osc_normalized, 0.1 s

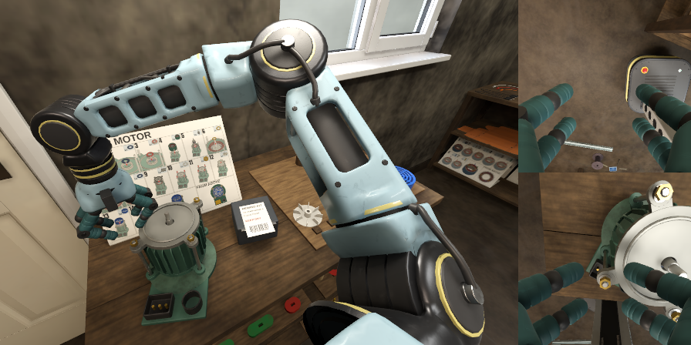R 501 -114 214, 2 1 -100, -23 -97 -1, 32, tips 19 -25 118, 19 23 117, -19 23 117, -19 -23 117. L 303 401 241, 0 0 -100, 0 -100 0, 56, tips 19 36 131, 19 -36 131, -19 -37 131, -19 36 131. Base. Head -49 37. Camera 109 -64 574, 52 -60 -61, -76 -65 0

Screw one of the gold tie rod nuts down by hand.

[0.000, 0.000, 0.000, 0.000, 0.000, 0.000, -0.86, 0.000, -0.065, -0.009, 0.000, 0.038, -0.002, 0.000, 0.038, -0.002, 0.000, -0.034, -0.002, 0.000, 0.000, 0.000, 0.000, 0.000, 0.000, -0.01, 0.000, 0.000, 0.000, 0.000, 0.000, 0.000, 0.000, 0.000, 0.000, 0.000, 0.000, 0.000, 0.000, 0.000, 0.000, 0.000, 0.000]
